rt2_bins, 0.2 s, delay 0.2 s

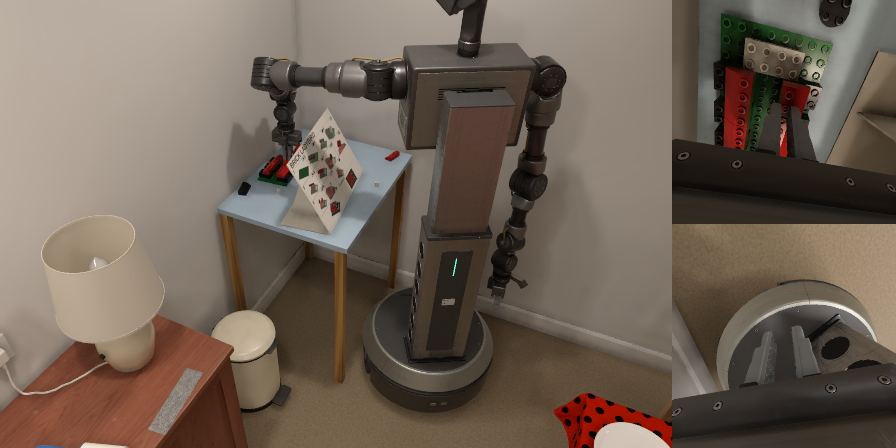R -71 -235 451, -16 0 -99, -89 43 15, 20. L 403 561 862, 0 0 -100, -41 -91 0, 8. Base. Camera -1472 482 2042, 77 -5 -63, -6 -100 0

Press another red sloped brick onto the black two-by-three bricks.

0 128 128 128 128 128 128 210 128 128 124 130 128 126 255 128 128 128
